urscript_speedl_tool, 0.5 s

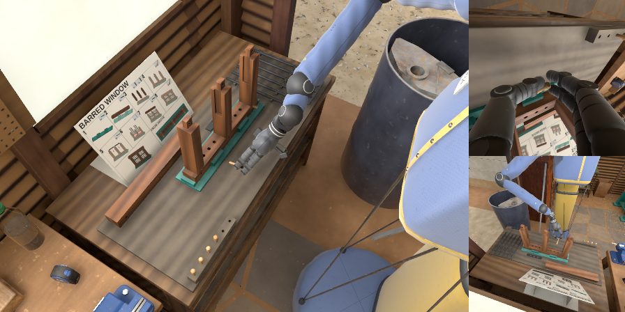R 36 1140 719, -54 81 -21, -44 -49 -75, 3, tips 0 -15 176, 15 8 177, -15 14 178. Base. Camera 1239, 0 83 56, 100 0 0

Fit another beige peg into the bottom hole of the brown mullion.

speedl(in_tool([-0.060, -0.199, -0.026, 0.33, -0.48, -0.84]), a=5)
rq_move(255)
set_thumb([0.000, 0.000, 0.000])
set_index([0.000, 0.000, 0.000])
set_middle([0.000, 0.000, 0.000])
set_base([0.000, 0.000, 0.000])
